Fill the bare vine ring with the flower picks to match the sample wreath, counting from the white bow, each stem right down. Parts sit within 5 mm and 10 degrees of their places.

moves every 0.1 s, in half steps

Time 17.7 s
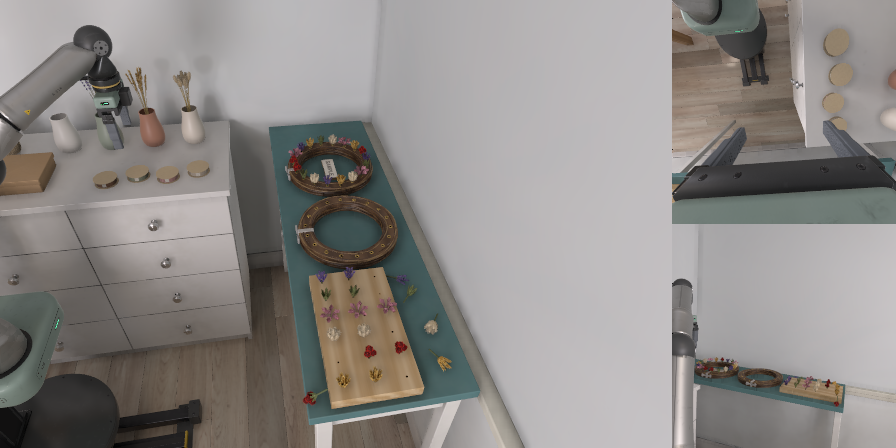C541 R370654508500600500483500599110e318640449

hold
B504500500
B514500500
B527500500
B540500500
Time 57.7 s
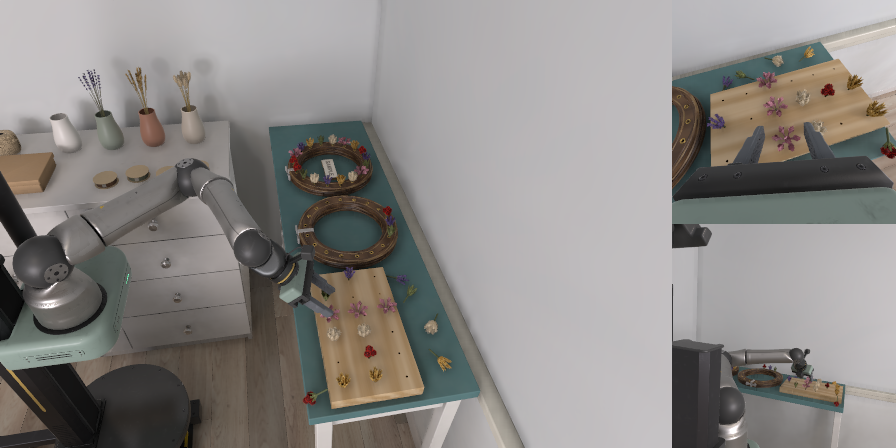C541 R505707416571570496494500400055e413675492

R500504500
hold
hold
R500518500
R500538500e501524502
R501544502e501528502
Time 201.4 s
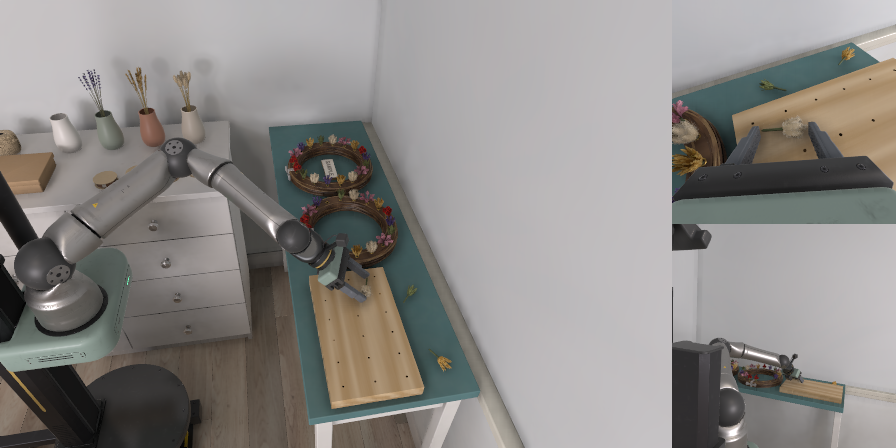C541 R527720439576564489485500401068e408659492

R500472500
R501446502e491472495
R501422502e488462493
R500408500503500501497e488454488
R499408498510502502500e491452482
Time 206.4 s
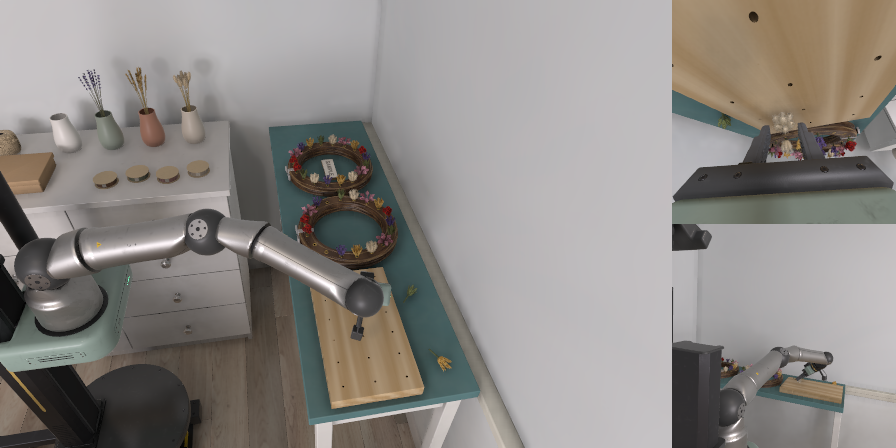C541 R527717436510570570401500514038e438664429

R500522500
R500512500
R500504500
hold
R500500500500500500497
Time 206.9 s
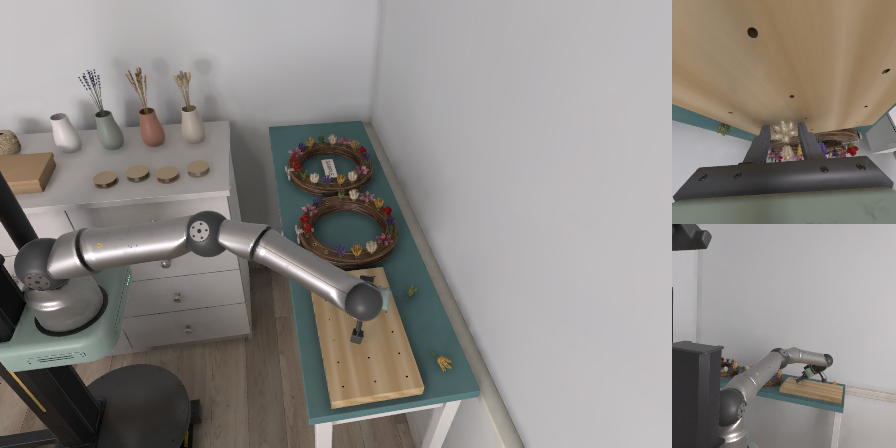C541 R527720436510571570401500514038e438666430

hold
R500500500500500500497
hold
R500500500500500500497
hold
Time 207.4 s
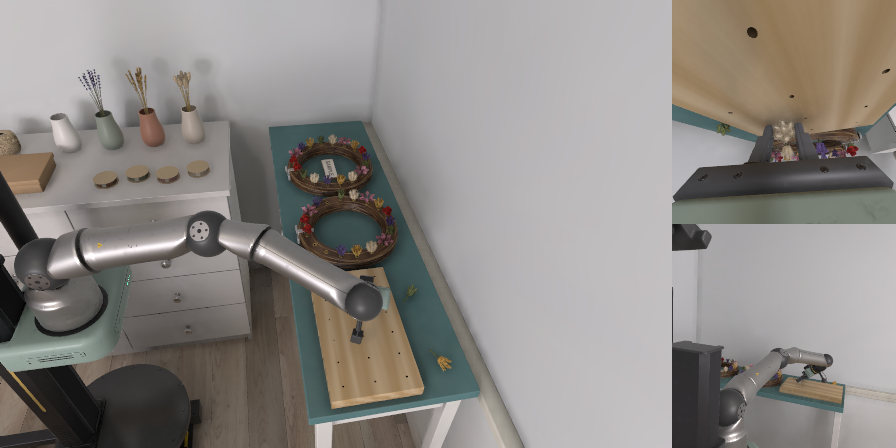C541 R527720436510571570401500514029e438666430

R500500500500500500497
hold
R500500500500500500497
hold
R500500500500500500497
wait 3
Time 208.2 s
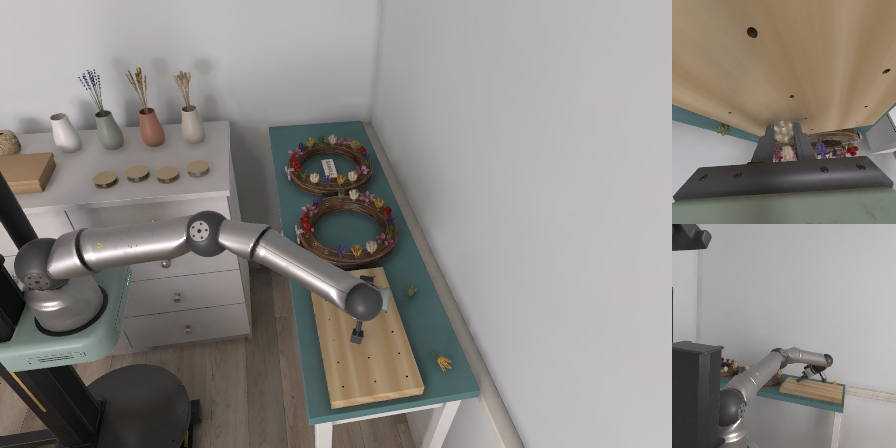C541 R527720436510571570401500514024e438666430

R500480500
R500456500
R499432498
R500416500497500499500
R495410507493500490500
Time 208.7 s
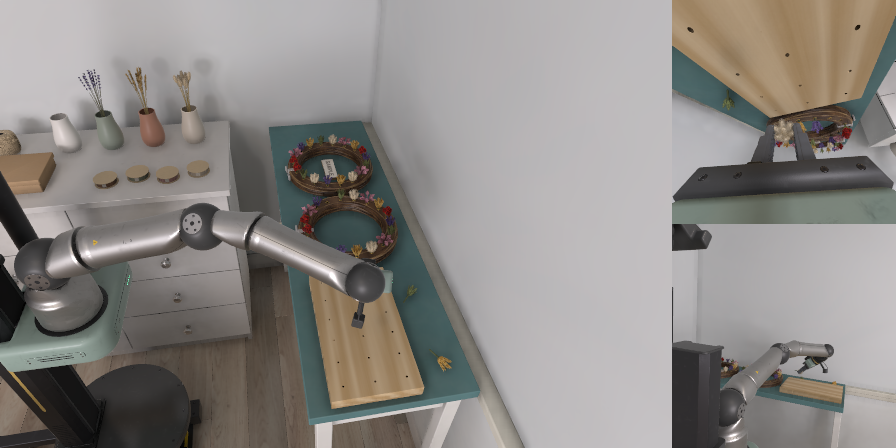C541 R527703436511572569401502514024e437660429

R489416519488498479500
R482444531477498467500e456422604
R478474537467496456500e436424632
R474490542461496452500e424432631
R473496536459494453500e419448620
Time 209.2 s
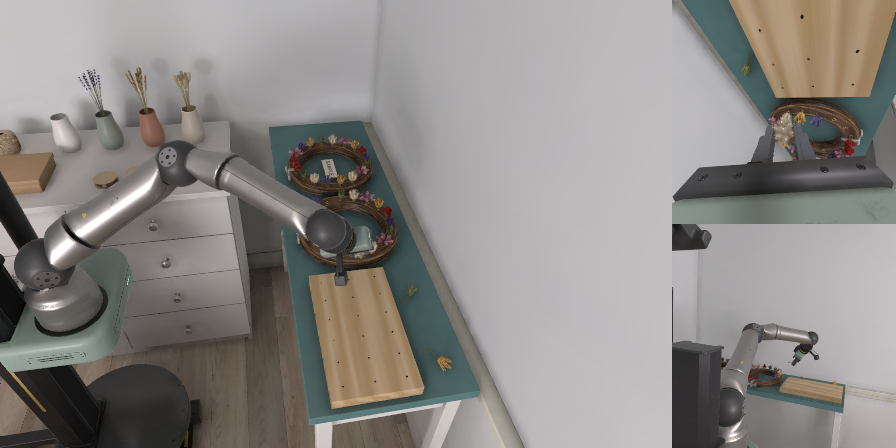C541 R521693445538578549409541505024e422639456

R474500537458488456500
R476502537459484458500
R476502537459478462500
R477500536456472466500
R480502532456468470500
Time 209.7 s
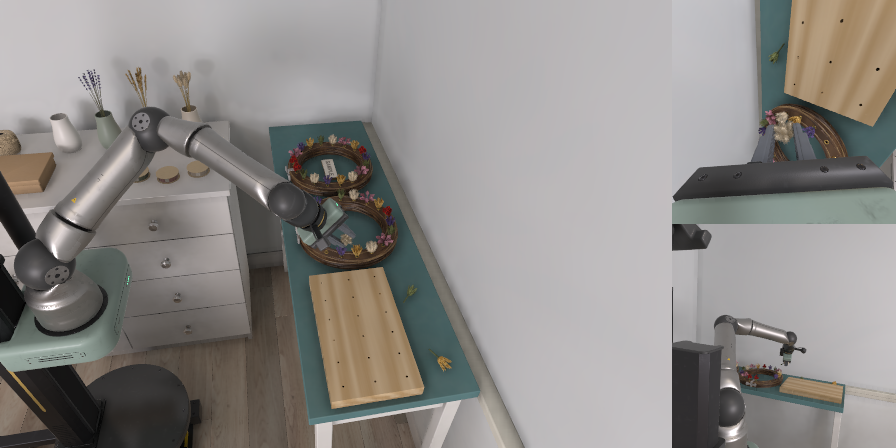C541 R514693455559575529433566465024e402632479

R479502530458466474500e456504546
R481500529459464476500e462506541
R483500529458462478500e465506533
R484500526457460481500e471506528
R484500526458458483500e474506524
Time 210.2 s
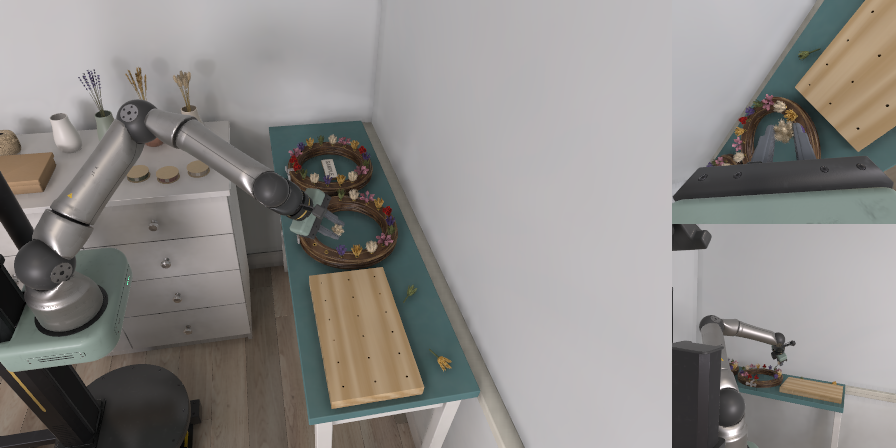C541 R509692463566572522468553422024e392633489

R483500524459458485500e476506523
R483502524460458486500
R484502526460458486500
R485504523459458485500
R483512524459458485500
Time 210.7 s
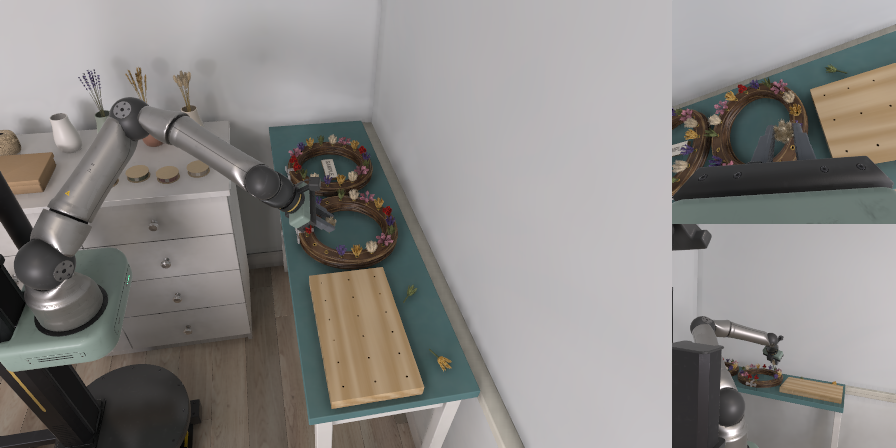C541 R505693470567571521511519402024e385634495

R485520523463462487500e482524527
R490532516473474491500e491526522
R495540507485486496500e501522515
R498530501495494498500
R500518500
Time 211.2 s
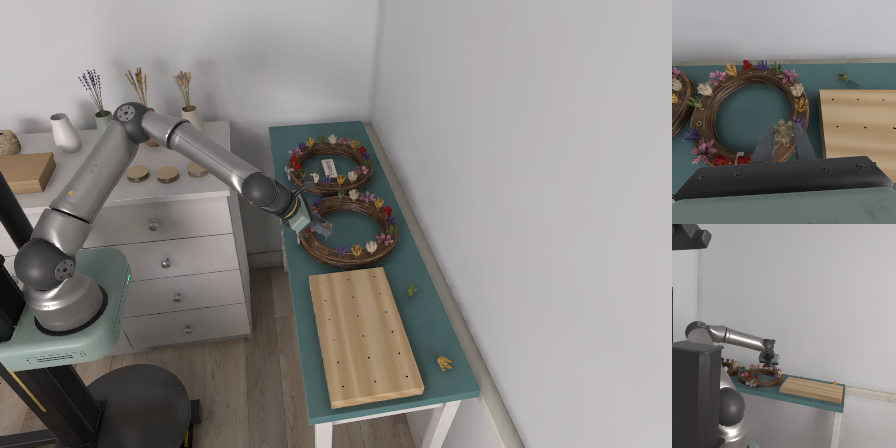C541 R503701473568571520529500404024e383640500

R500508500
hold
hold
R500500500
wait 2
R500512500
R500522500
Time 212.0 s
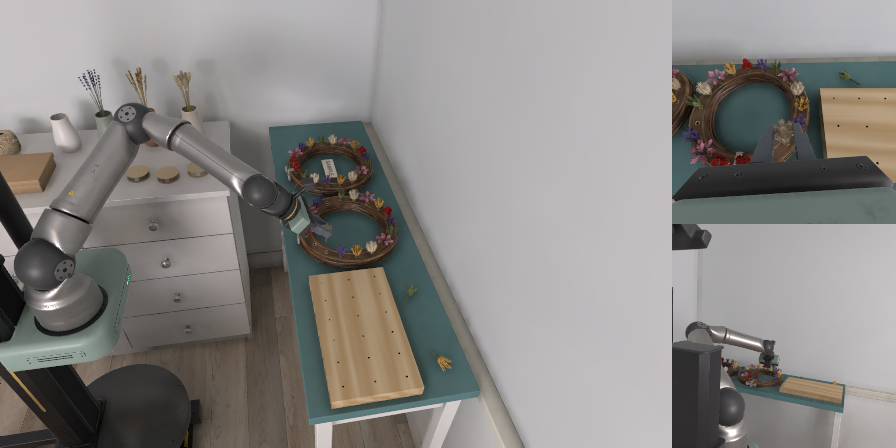C541 R503702473568571521529500404024e384641500

R500530500
R498534501
R498532501
R500528500
R500530500
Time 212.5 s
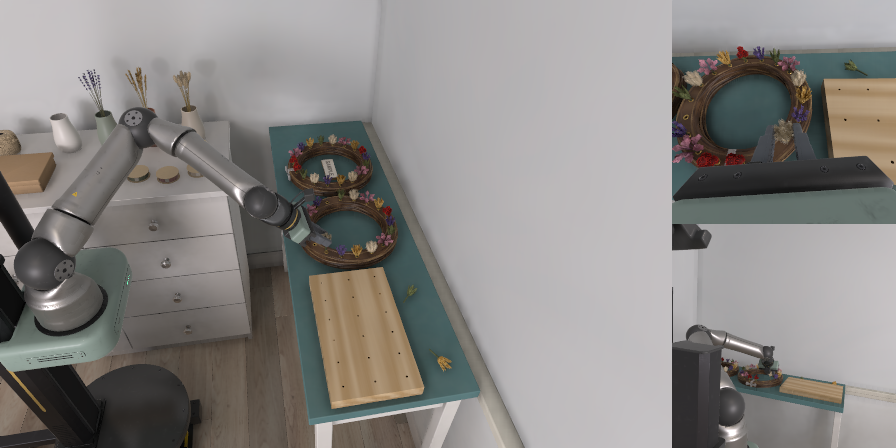C541 R502711473568571521529500404024e386644501

R500530500
R500526500e505518506
R500520500e504518507
R500510500
hold
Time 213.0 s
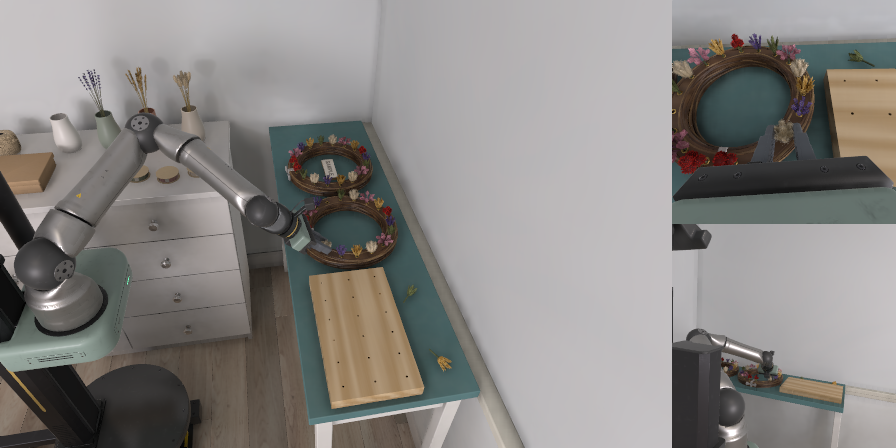C541 R502718473568571520529500404024e387649503

R500500500
R500500500
R500500500500500500505
hold
R500496500
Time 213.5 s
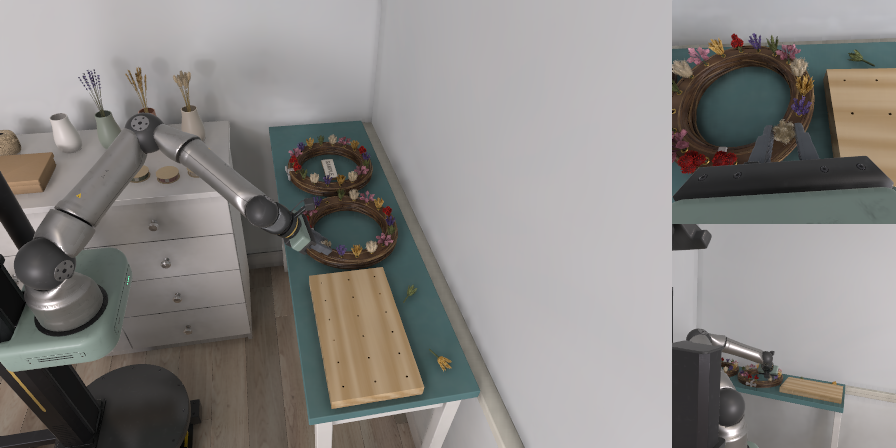C541 R502718473568571520529500404029e387649503

R500480500
R502462499
R508440494500498500500
R520428486499494498513e506468477
R545444469499488498500e542484464
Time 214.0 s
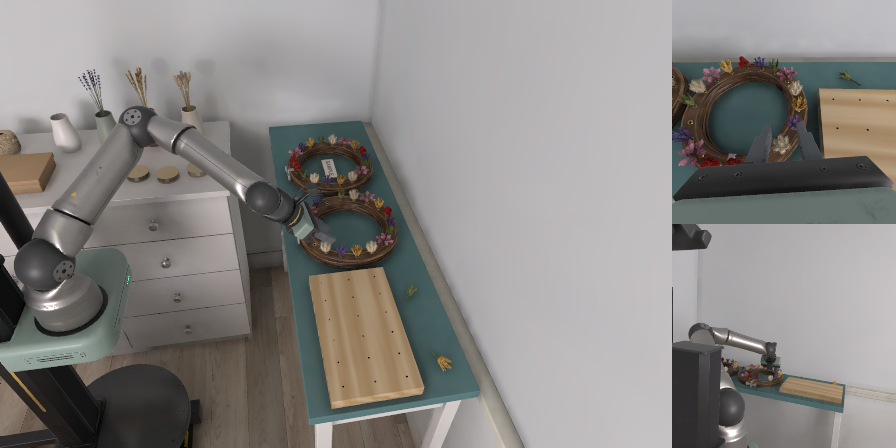C541 R506703471568570523532500405042e387642499

R569468455501482497500e579498448
R582486444503480496500e595510435
R582496444503478496500e596520428
R583500443503478496500
R583500441502478495500
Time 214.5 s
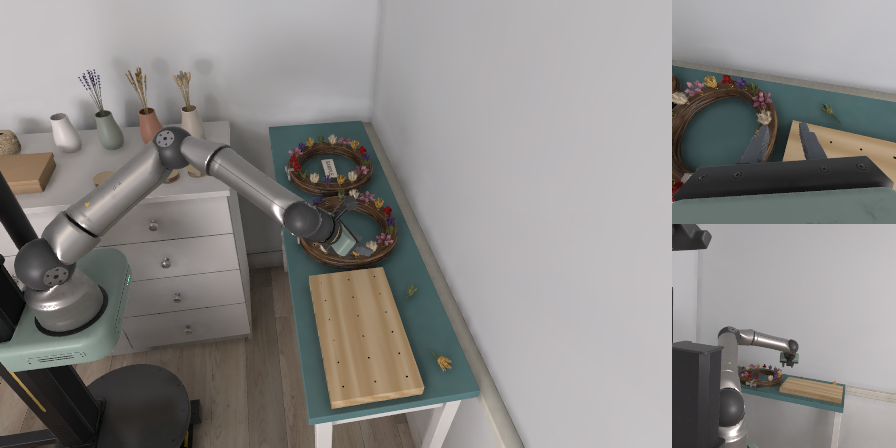C541 R528700455564568537550500413042e411645481

R581500442502478495500
R582502444504478496500
R578508446504480496500
R572516451503482496500
R552524465503486496500
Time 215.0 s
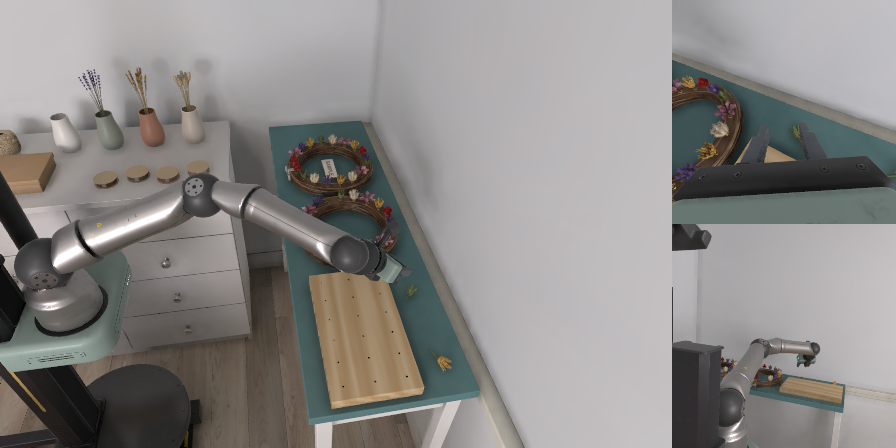C541 R548702442558566548564500424042e432657452

R533528477504490498500
R516522492
R507514496
R501506502
R500504500
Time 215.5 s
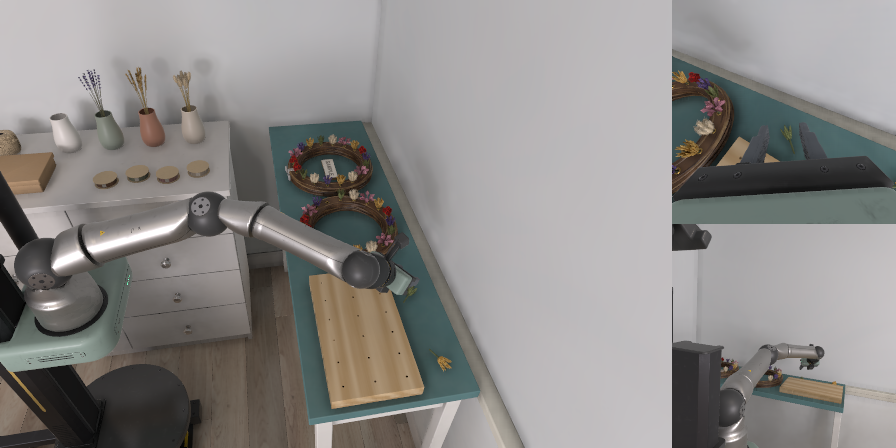C541 R552707438556565552568500426042e436663443

hold
hold
hold
R508512507499496498500
R519524515499490498500
R524536517500488500500
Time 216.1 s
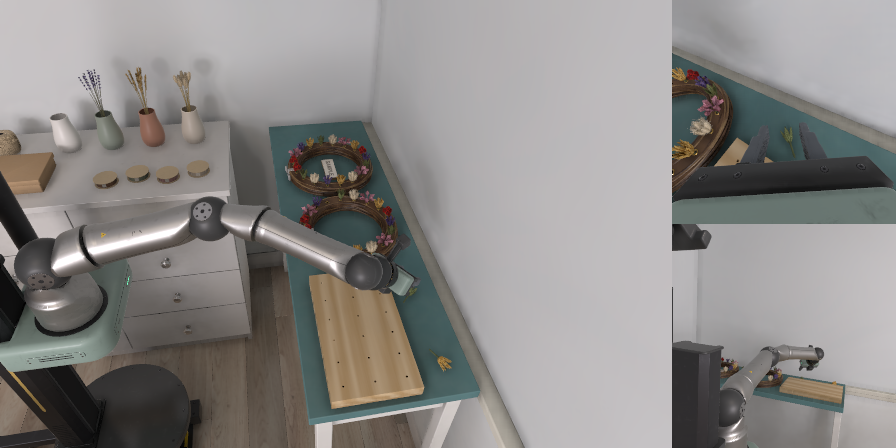C541 R554710441554564554570500429042e438667440

R521546516500490500500
R515556513500492500500
R508558507
R504548503502498499500
R503534501
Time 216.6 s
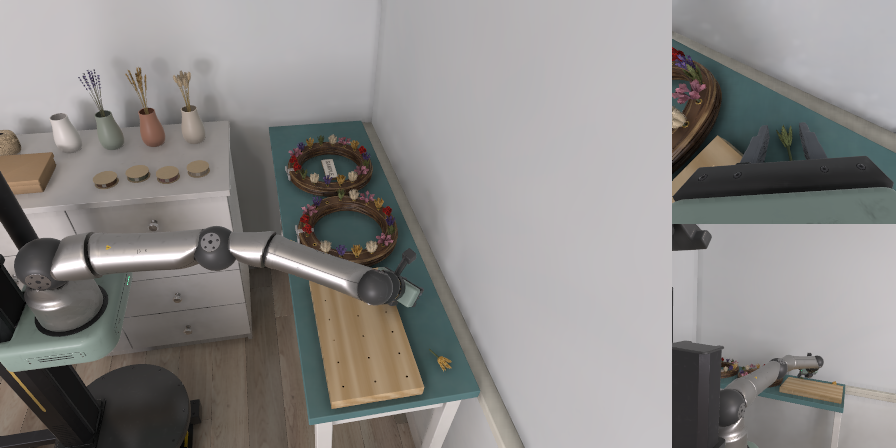C541 R558724444551564557575500434042e440679431

R501524497
R499512503
R499506503
hold
R499500498500500500497
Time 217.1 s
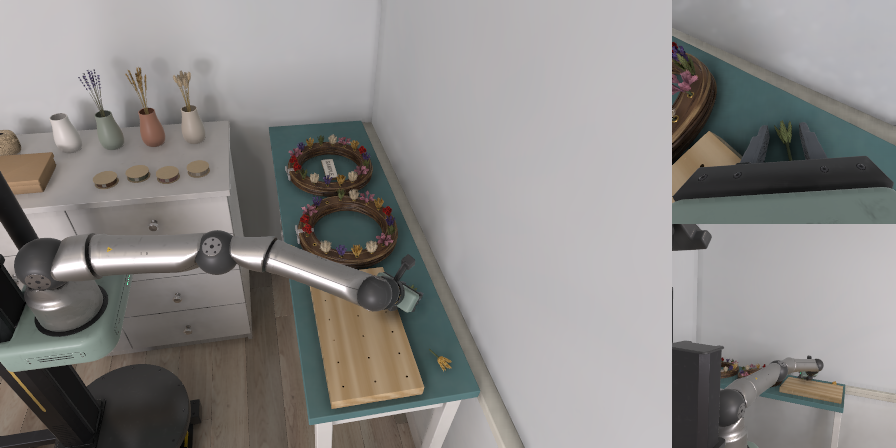C541 R558727443551564557575500434042e441681431

hold
hold
R500500500500500500497
hold
R500500500500500500497
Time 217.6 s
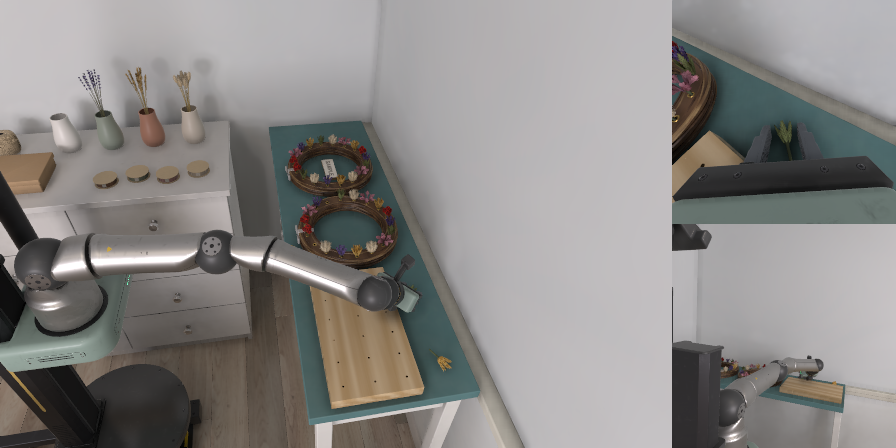C541 R558727443551564557575500434036e441681431

hold
R500500500500500500497
hold
R500500500500500500497
hold
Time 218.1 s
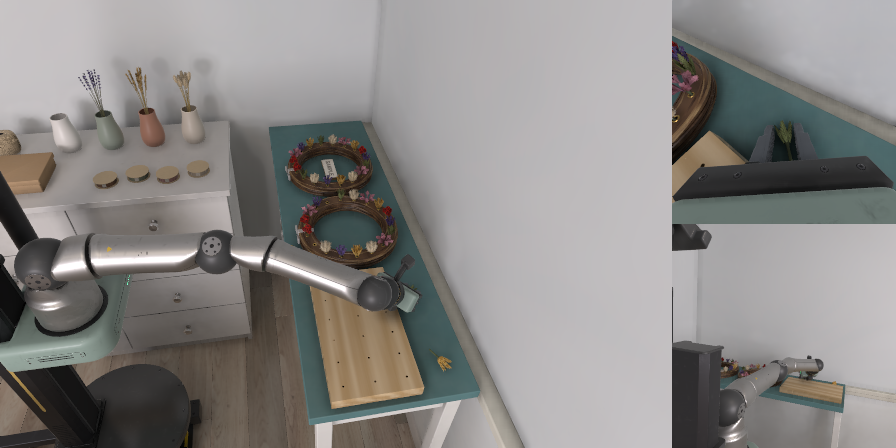C541 R558727443551564557575500434027e441681431

R500500500500500500497
hold
R500500500500500500497
hold
hold
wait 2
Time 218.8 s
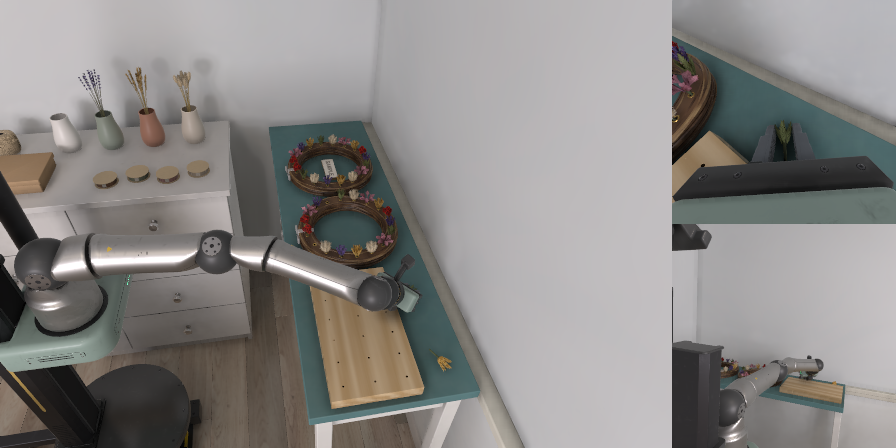C541 R558727443551564557575500434023e441681431

R500482500
R500460500
R499434498
R493422495
R463436480500494500500
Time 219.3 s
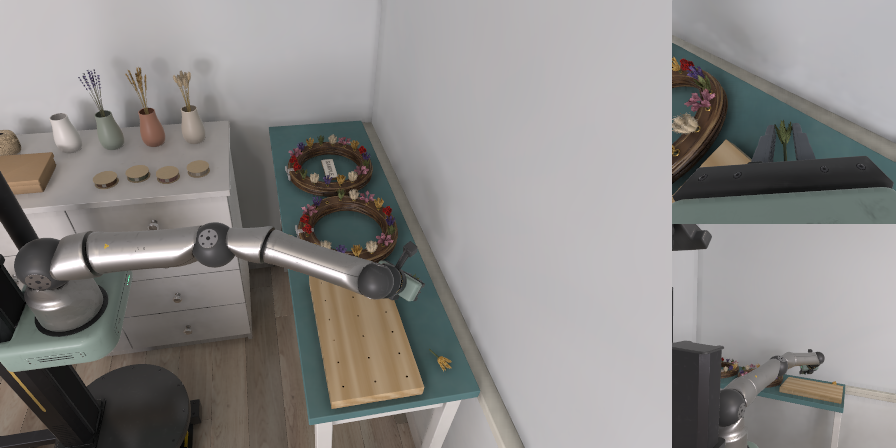C541 R557714443551564557575500434023e440674432

R432460467500486500500
R414480458500482500500e484446544
R408492454499480503500e485460532
R405498453499480503500
R405500451500480500500
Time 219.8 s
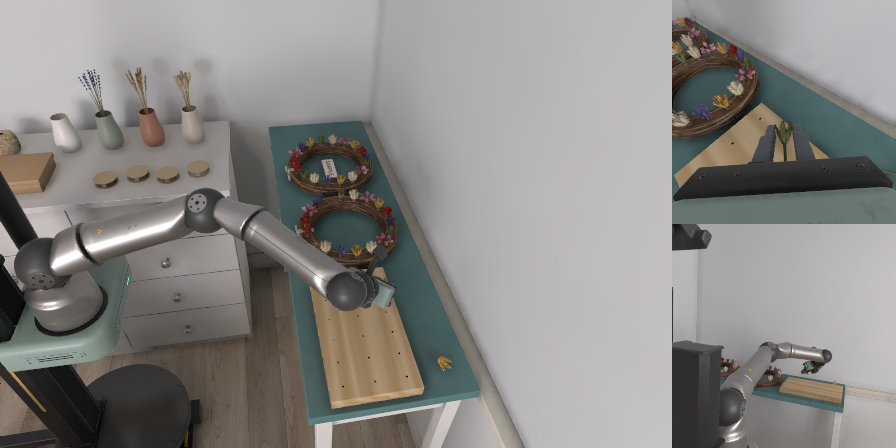C541 R535708431541564565584500446023e435659443

R405506451500480500500
R407508452499480503500
R413518456499480503500
R425530461500482500500e498488483
R455542476e503498483
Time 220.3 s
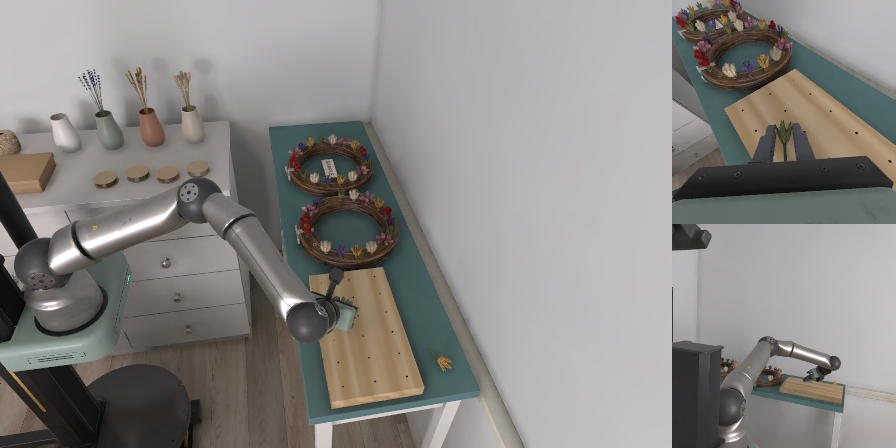C541 R512711420531564570592499460023e433653442

R482546491499496503500
R497536499499498503500
R499518498
R499508498
R500504500
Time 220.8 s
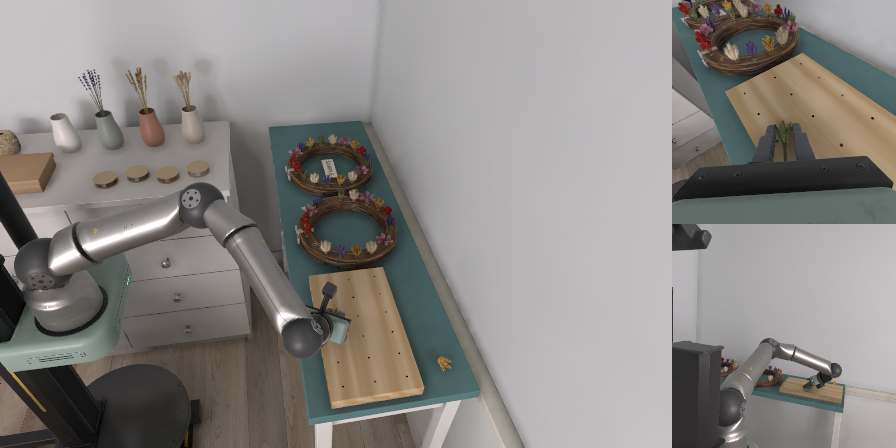C541 R508719418528564571593500463023e434655441

hold
hold
R500502500500500500505
hold
R500500500
hold
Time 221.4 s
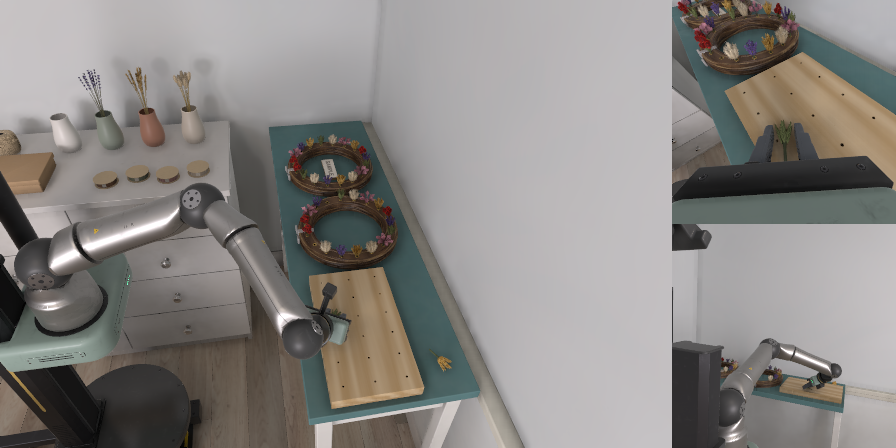C541 R508720418528564571593500463028e434656441

R500490500
R500472500
R500448500
R500424500e479448490
R500414500496500502509e475440490
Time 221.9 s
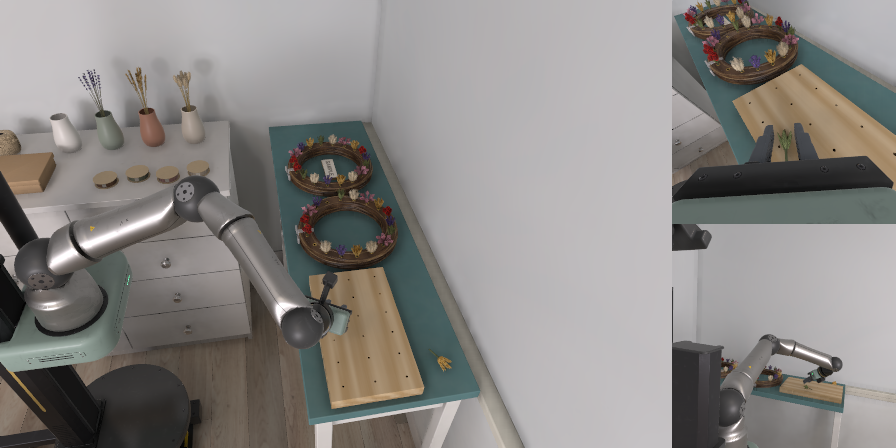C541 R508709418528564571593500463028e432649440

R500420500487500504500
R500440500476500510500
R500466500470500512500
R501484497467500514500
R500494500465500515500
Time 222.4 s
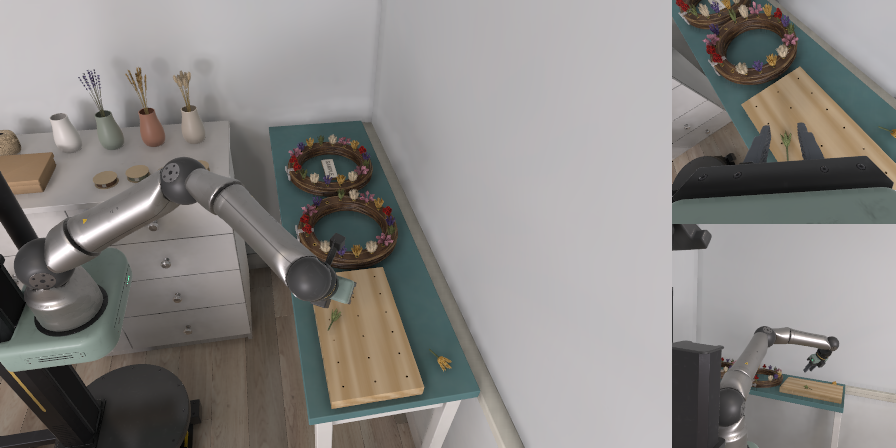C541 R508695417522581554593500463037e427641444

R500496500466500512500
R499500498466500512500
R499502498465500515500
R500500500465500515500
R499500498464500513500
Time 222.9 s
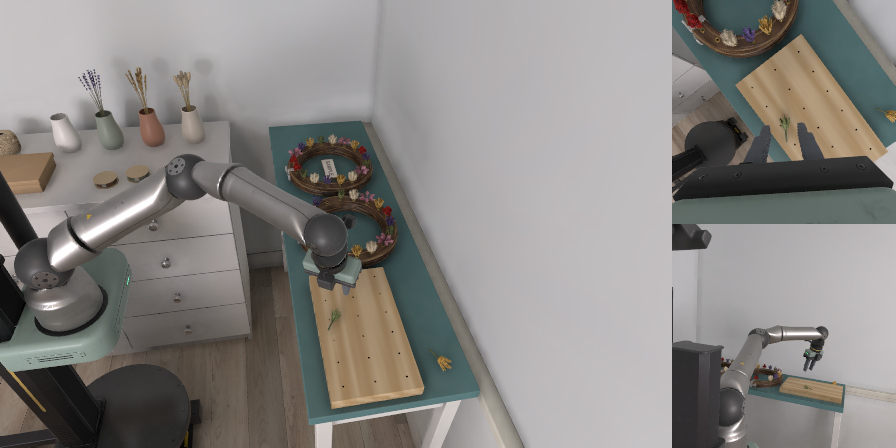C541 R508694417511596528593500463037e427645452

R500502500466498512500
R500502500467500514500
R499500498465500515500
R499500498464500513500
R499500498466500512500
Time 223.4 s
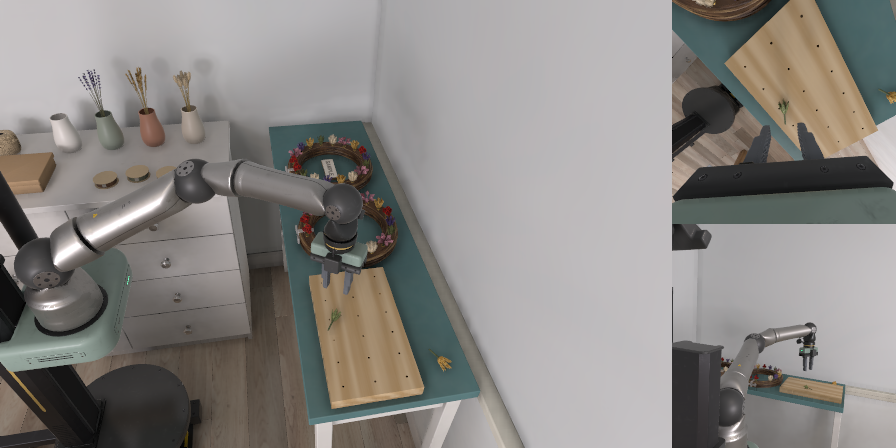C541 R508694416496600491593500463037e428652458

R499500498467500514500
R499500498465500515500
R499502498464500513500
R499502498466500512500
R500504500467500514500
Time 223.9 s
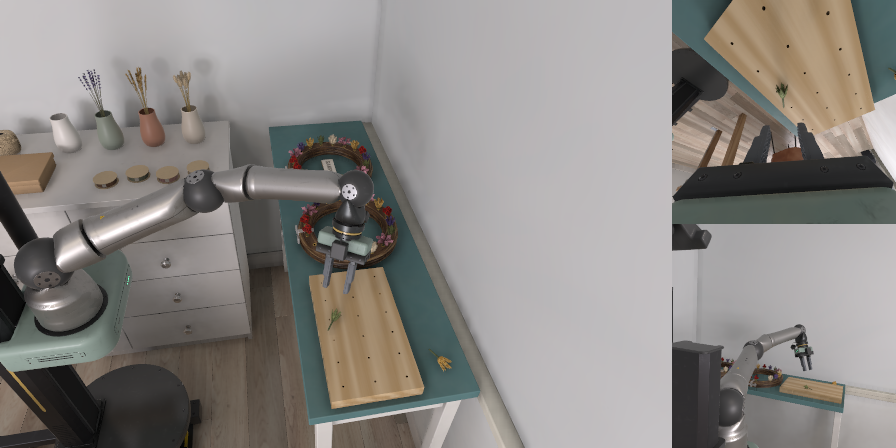C541 R508694416485591462593500463037e431662460

R499508498465500515500
R499514498467500514500
R499520498472500511500
R501522497478500509500
R500516500
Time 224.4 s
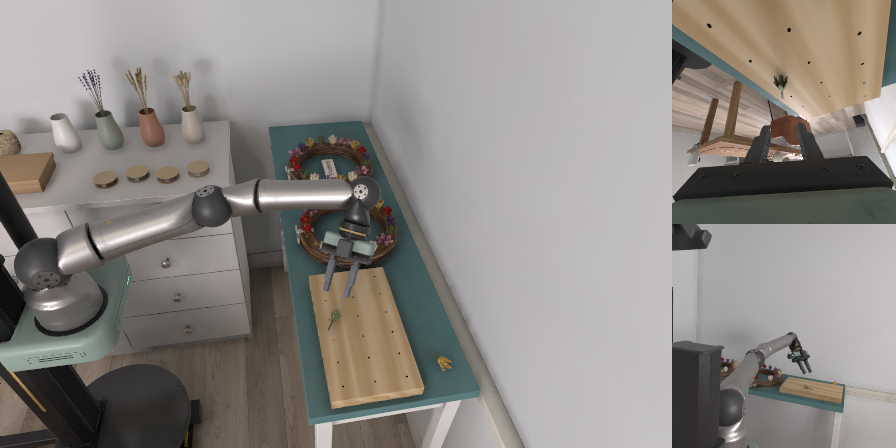C541 R508698416474572435593500463037e434672459

R499510498496500502500
hold
R501504502
hold
hold
hold
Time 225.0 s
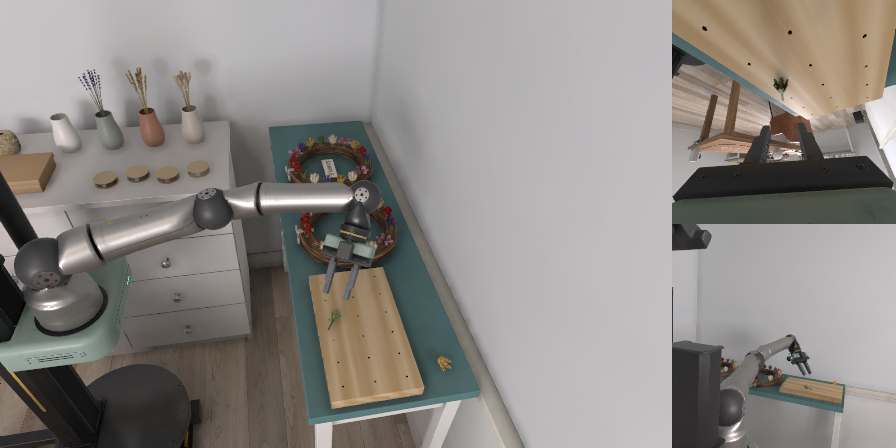C541 R507700416474571434593500463037e434673459

R500510500
R500522500
R500536500500502500500
R500546500
R500556500e499536512
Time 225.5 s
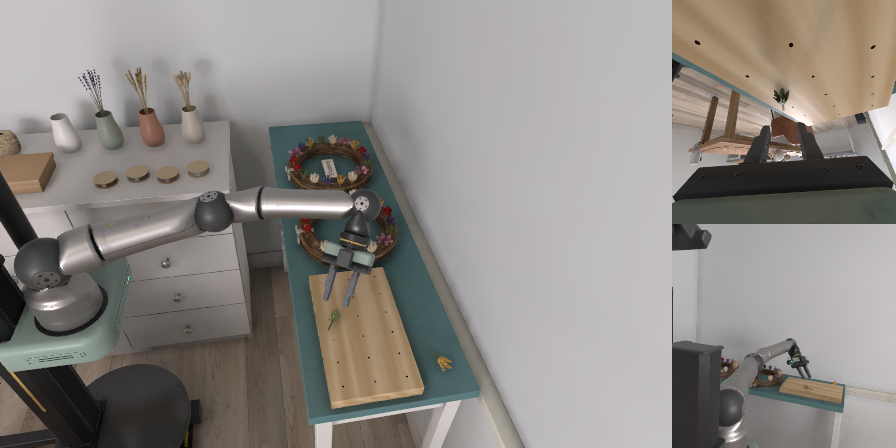C541 R507707415473571435593500462037e434677461

R499558503
R500548500
R500534500
R500522500
R500512500
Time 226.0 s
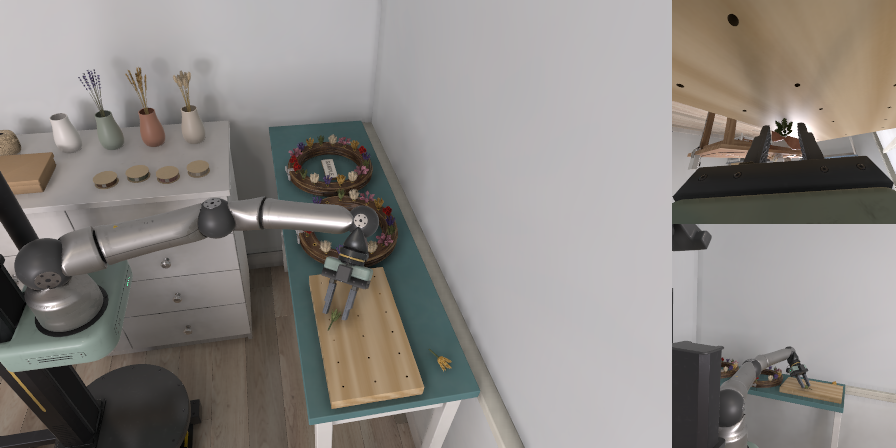C541 R507719416473571434593500462037e433684463

R500506500
hold
R500500500500500500497
hold
R500500500500500500497
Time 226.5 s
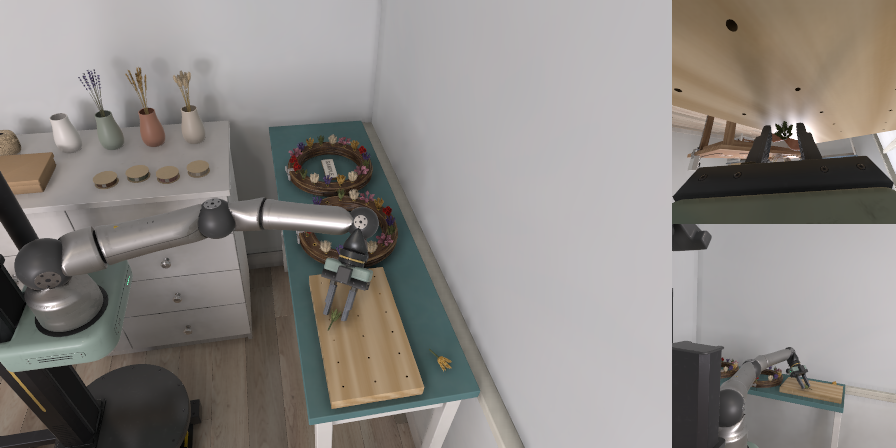C541 R507720416473571435593500462034e433685463

hold
R500500500500500500497
hold
R500500500500500500497
hold
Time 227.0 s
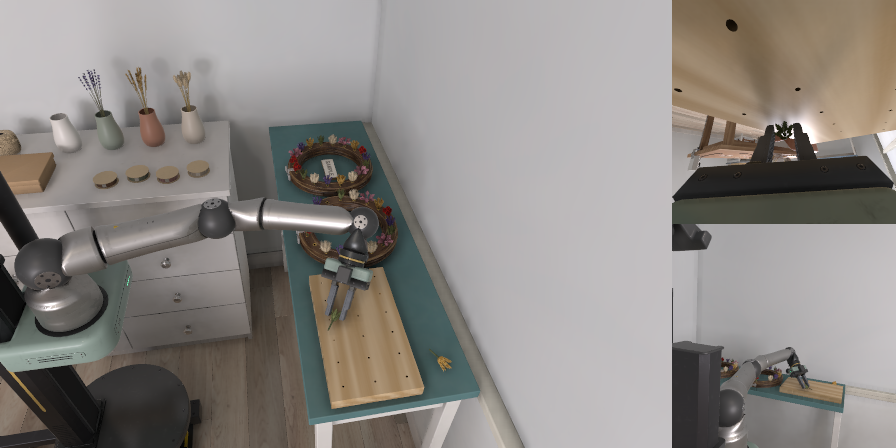C541 R507720416473571435593500462026e433685463

R500500500500500500497
hold
R500500500500500500497
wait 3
R500480500
R500456500
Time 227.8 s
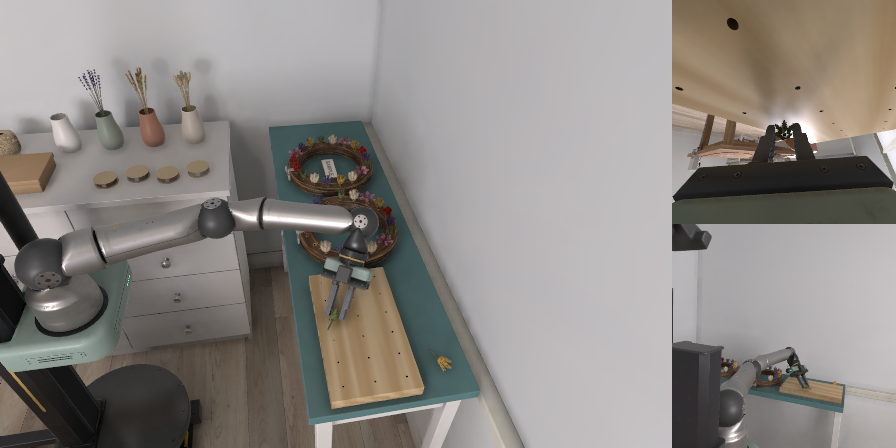C541 R507718416473571434593500462023e433684463

R500432500
R499418503502502499500
R498420514509506496500
R494434528518510491500
R490458538525514488500
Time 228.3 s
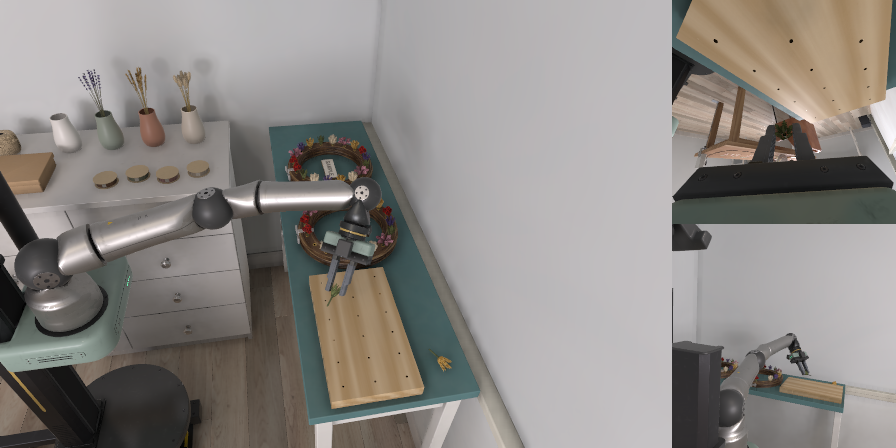C541 R507698419473576441591500458023e434671458

R489480546529516486500
R490494547529518486500
R490498547528518484500
R490500547527518482500
R490500547529518481500
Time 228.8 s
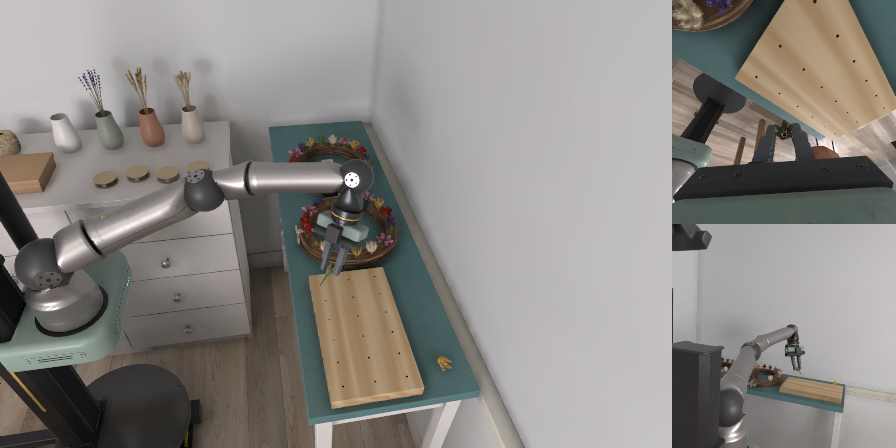C541 R504696431478591465584500445023e429661464

R491500545526516480500
R491500545526516480500e468478545
R491500549525518479500
R492500546525518479500
R490500547522516478500
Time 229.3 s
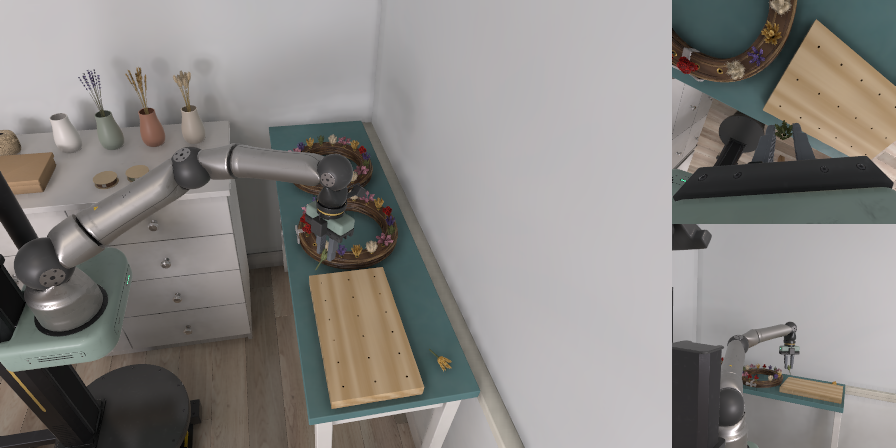C541 R501696444493599492573500432023e420654476

R491500545522516476500
R489500546522518476500
R491498545522518476500
R492498546519516475500e449488545
R490498547518516473500e445492547
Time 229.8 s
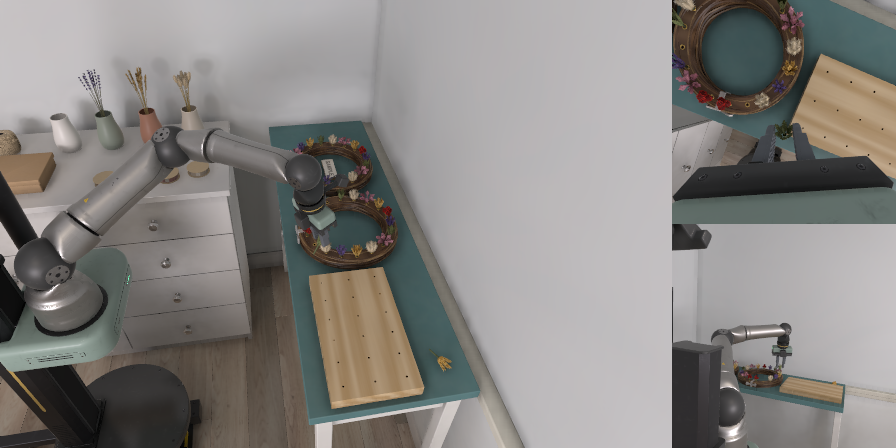C541 R499696458519597514559500420023e406648489

R491500545518518473500e442492544
R491500545518518473500e441494543
R492500546515516472500
R490502547514516471500
R492506546514518471500
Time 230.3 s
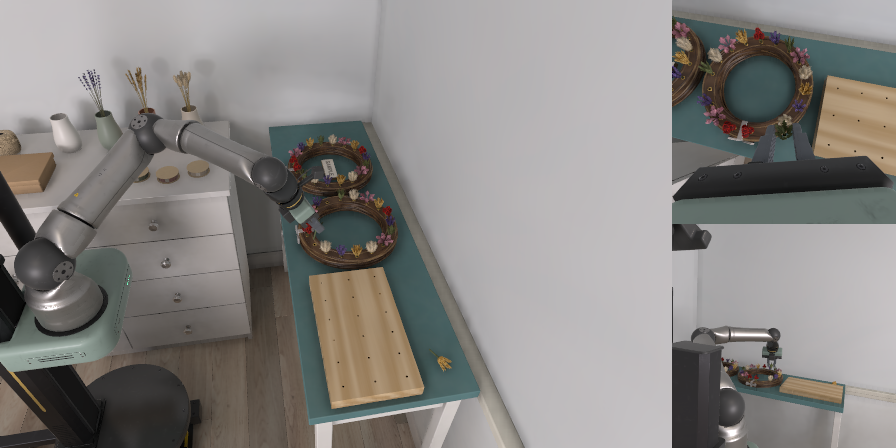C541 R496696470545586523547500412023e389647501

R491512545513516471500
R492520538510514475500e447528537
R494524528506512481500e461532530
R498522514504506489500e479520517
R500514504e495510507
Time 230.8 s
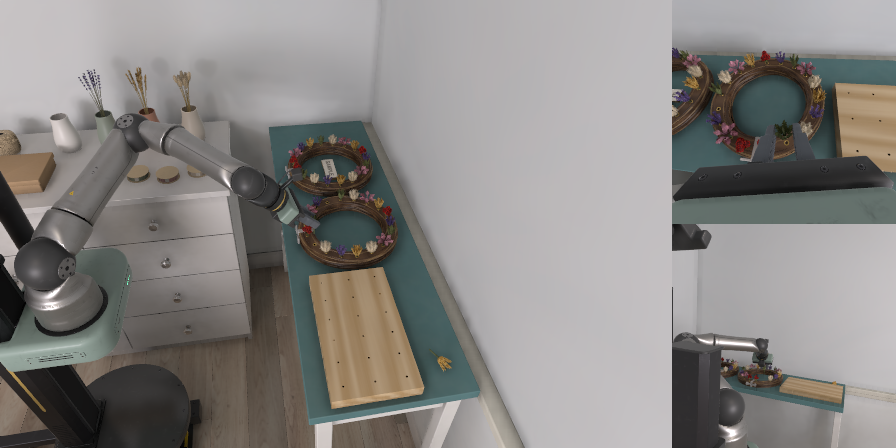C541 R494701480566571524534500406023e376653509

R500508500
R498504501500500500500
hold
hold
R500512500
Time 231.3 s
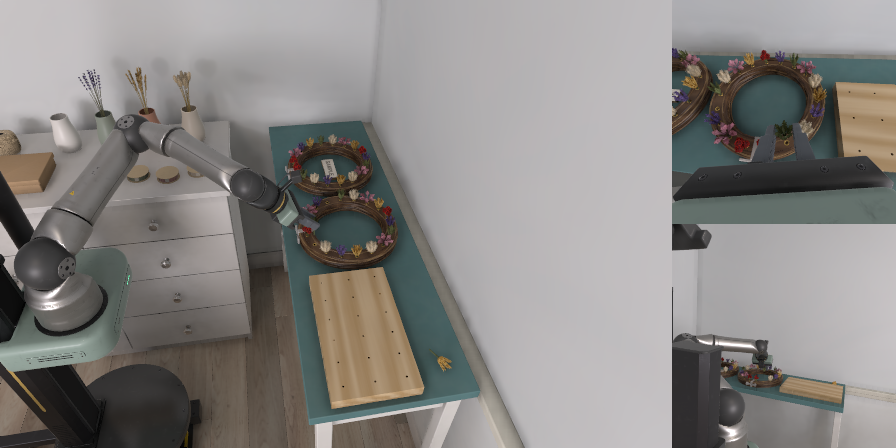C541 R494702480567571524534500406023e376654510

R500524500
R500530500
R500532500
R499532503
R500530500
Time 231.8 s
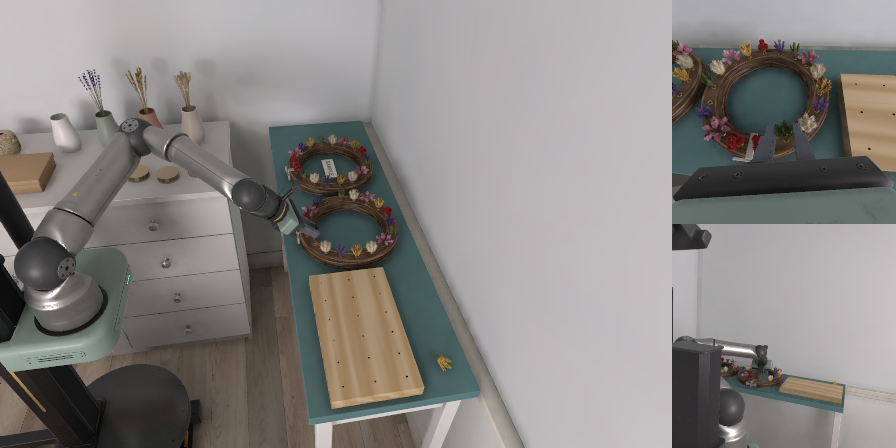C541 R494709480566571524534500406023e377657511

R500530500e504520504
R500528500e504522504
R500526500e504520504
R500520500
R500512500
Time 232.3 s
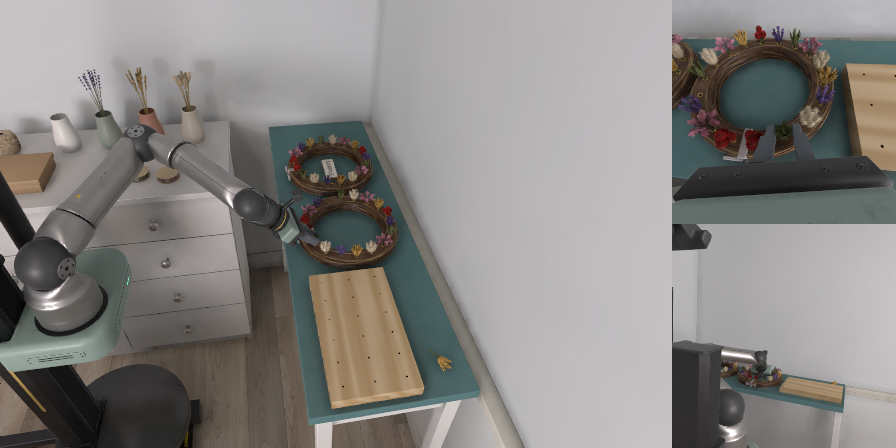C541 R494717480566571524534500406023e378662512

hold
hold
R500502500501500502505
hold
R500502500
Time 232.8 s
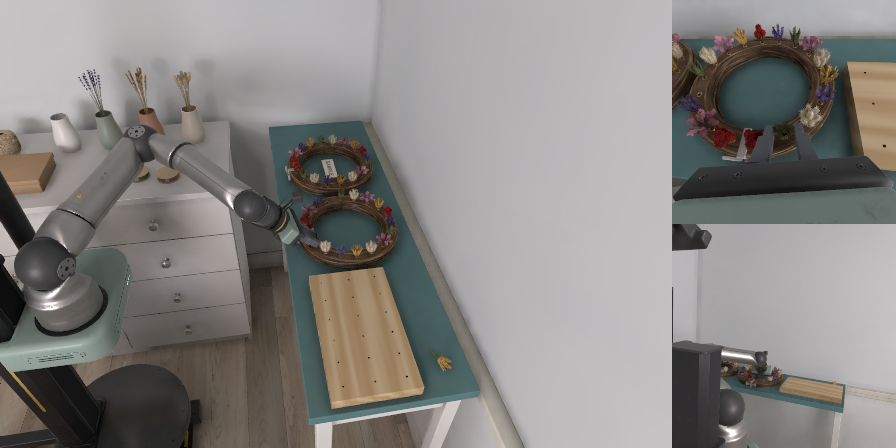C541 R494718480566571524534500406028e379662512

hold
R500490500
R500470500
R503448496
R508430489499502498500
